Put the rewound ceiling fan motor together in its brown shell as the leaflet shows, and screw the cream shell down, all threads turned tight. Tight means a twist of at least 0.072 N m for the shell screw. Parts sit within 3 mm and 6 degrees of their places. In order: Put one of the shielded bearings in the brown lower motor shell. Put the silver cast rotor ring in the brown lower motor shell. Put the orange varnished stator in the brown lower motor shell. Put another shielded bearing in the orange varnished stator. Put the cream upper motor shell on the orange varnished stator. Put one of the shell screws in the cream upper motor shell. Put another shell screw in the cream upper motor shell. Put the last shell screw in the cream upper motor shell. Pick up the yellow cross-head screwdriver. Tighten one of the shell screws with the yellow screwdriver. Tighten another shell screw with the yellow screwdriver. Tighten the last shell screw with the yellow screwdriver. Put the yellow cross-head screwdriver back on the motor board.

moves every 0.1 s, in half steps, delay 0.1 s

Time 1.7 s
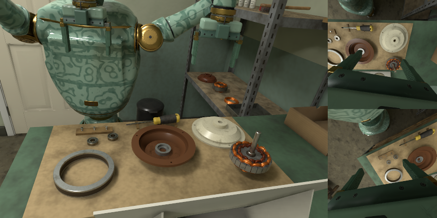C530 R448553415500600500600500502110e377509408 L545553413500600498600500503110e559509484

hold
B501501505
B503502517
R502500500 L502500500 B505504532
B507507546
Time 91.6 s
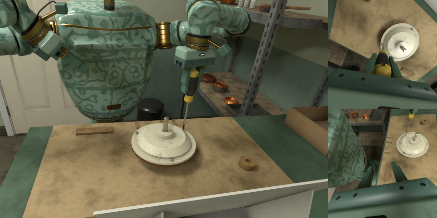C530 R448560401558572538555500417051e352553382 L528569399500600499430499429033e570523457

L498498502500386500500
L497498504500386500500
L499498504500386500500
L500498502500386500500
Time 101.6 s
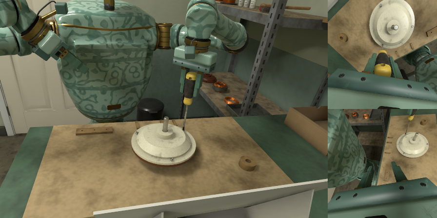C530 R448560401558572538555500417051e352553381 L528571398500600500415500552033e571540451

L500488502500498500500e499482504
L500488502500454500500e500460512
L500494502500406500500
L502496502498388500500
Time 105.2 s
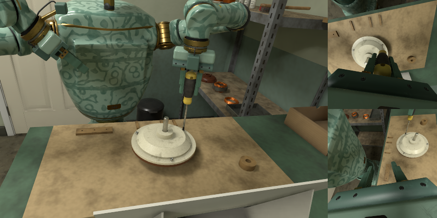C530 R448560400558572538555500417051e352553382 L528571399500600500593500463033e570524456

L500502500500614502500
L500502502500614502500
L500502502498614502500
L500502500500616502500
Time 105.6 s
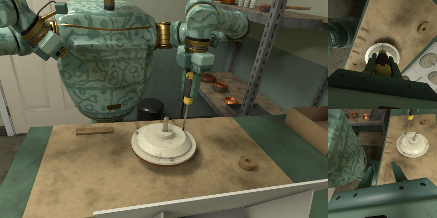C530 R448560400558572538555500417051e352553382 L528571399500600500532500405033e571533454

L500502500500616502500
L498502500500616502500
L500502500500614502500e501520496
L500502500500614502500e502508500
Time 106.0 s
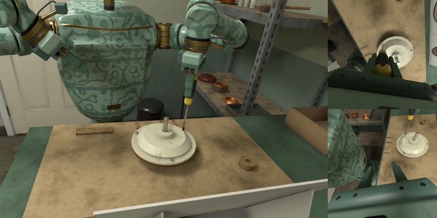C530 R448560400558572538555500417051e352553382 L528571398501600500448500415033e571539452

L498502500500612502500e502506500
L498502500500612500500e500500500
L498502500500610502500e500502500
L500502500500596502500e500504500
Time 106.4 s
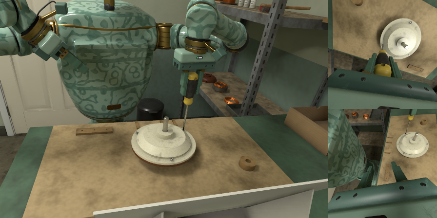C530 R448560400558572538555500417051e352553381 L528571398500600500404500474033e571539452

L500502500500580502500e500502500
L498502500500560500500
L498502500500542500500
L500502500500522500500e500500500
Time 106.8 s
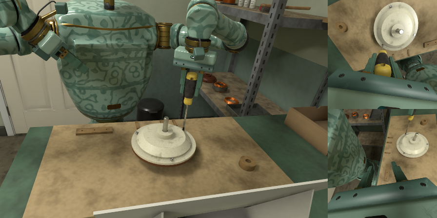C530 R448560401558572538555500417051e352553382 L528571398500600500407500537033e571540451

hold
hold
hold
L500492502500484500500
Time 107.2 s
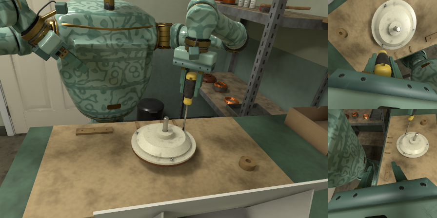C530 R448560401558572538555500417051e352553382 L528571398500600500410500543033e571539452

L500482502500468500500
L500476502500460500500
L500480500500452500500
L500478498500430500500
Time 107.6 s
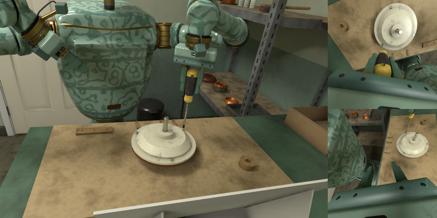C530 R448560401558572538555500417051e352553382 L528568398500600500402500519033e570533453

L499474494500410500500
L496474487498400498500
L493480481498398498500
L492488474500396500500
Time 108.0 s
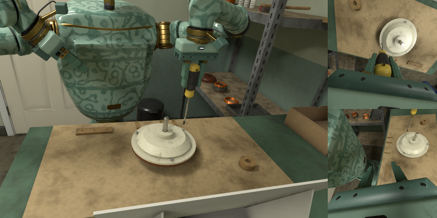C530 R448560401558572538555500417051e352553382 L527563396500600500412500452033e567522454

L491494472500396500500
L491496472498396500500
L491498470498396498500
L491498470500396500500
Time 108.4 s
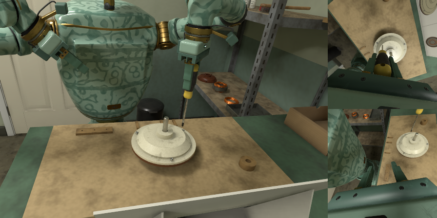C530 R448560400558572538555500417051e352553382 L525562389500600500474500404033e560514451

L489498470500396500500
L489498470498394498500
L491498470498396498500e464480484
L491498470498398500500e474498477
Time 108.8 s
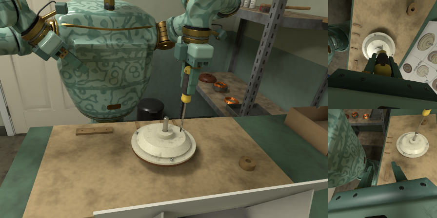C530 R448560400558572538555500417051e352553381 L523562382500600500552500415033e552508447

L491500470498396500500e483514473
L489498470498396500500e483518471
L490498468500396500500e479516472
L490498468500396500500e477518469
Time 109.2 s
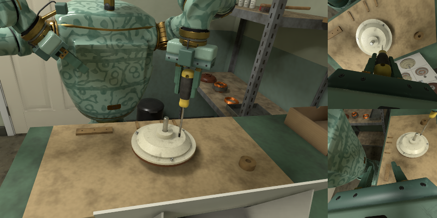C530 R449560400558572538555500417051e352553381 L521562375500600500598500478033e547511441

L489500470498396500500e481522470
L491500470498396500500e483526473
L491500468498396500500e479528470
L491502470498396500500e477528468
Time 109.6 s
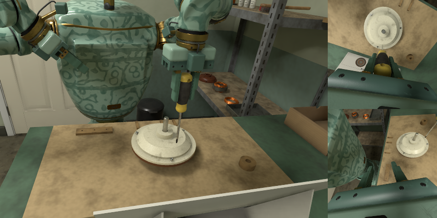C530 R448560400558572538555500417051e352553382 L519562369500600500589500546033e543515436

L493504472498394500500e478526474
L496514479498396498500e481516482
L497520485500402500500e480498488
L497516491500424500500e484492497
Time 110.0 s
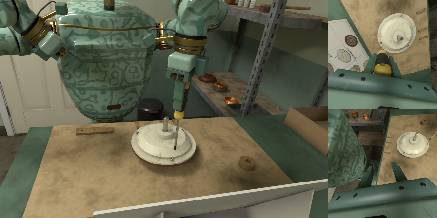C530 R448560400558572538555500417051e352553382 L518565362500600500519500598033e537520430

L498510498498448500500e496496499
L498506500498474500500
hold
L500498502500500500500
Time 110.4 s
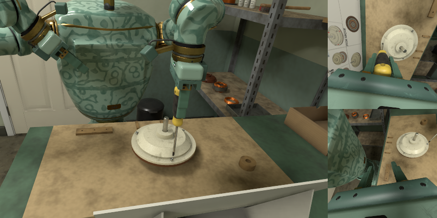C530 R448560400558572538555500417051e352553381 L517567361500600500486500599033e537519430

hold
L500500502
L500506502500498500500
L497510504
L497512504500498500500
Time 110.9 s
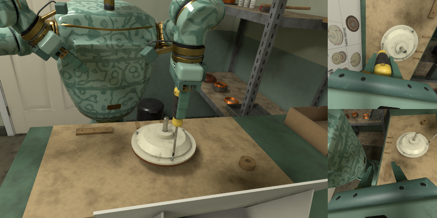C530 R448560400558572538555500417051e352553382 L517568361500600500485500599033e537520430

L498512502500500500500
L500508502500514500500
L500506502502536498500
L500504502502572498500
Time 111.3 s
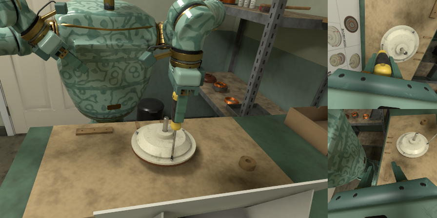C530 R448560401558572538555500417051e352553382 L517570361499600499493501600033e538521430

L499504504502602500500
L501504504502614500500
L502504502502618500500
L502504502502618500500
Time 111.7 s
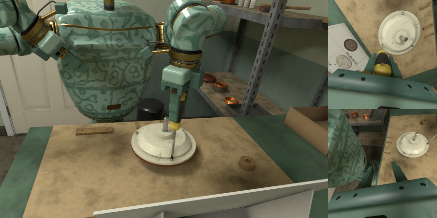C530 R448560401558572538555500417051e352553382 L517570361500600500564500577033e540527429

L502504502502616500500
L502504502500618500500
L502504502500618500500
L502504502502618500500
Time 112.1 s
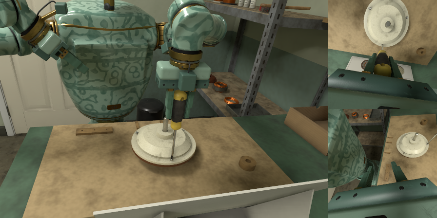C530 R448560401558572538555500417051e352553382 L517570362500600500600500498033e541534428

L502504500502618500500
L500504500502618500500
L500504500500618500500
L500504500500620502500
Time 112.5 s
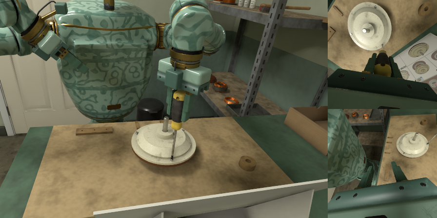C530 R448560400558572538555500417051e352553381 L517571362500600500561500421033e540540426

L500504500500618502500e500512498
L500504500500618502500e502502500
L500504500502616500500e500504502
L498504500502618500500e498504500
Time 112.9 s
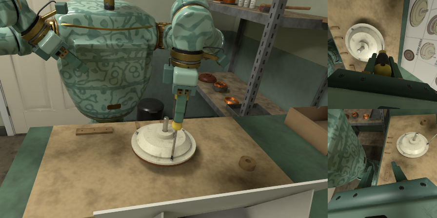C530 R448560401558572538555500417051e352553382 L518571362500600499476499403033e540541426

L498504500502620500500e498504500
L500504502502618502500e500502500
L500502502502618502500e500502500
L498502500502618500500e496504499
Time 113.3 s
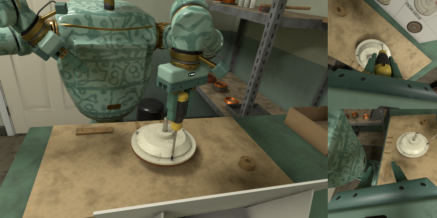C530 R448560401558572538555500417051e352553382 L517571361500600499414500448033e540541426

L498502500502620500500e496500497
L498502502502618500500e500502502
L498502502502618500500e496504497
L498502502502618500500
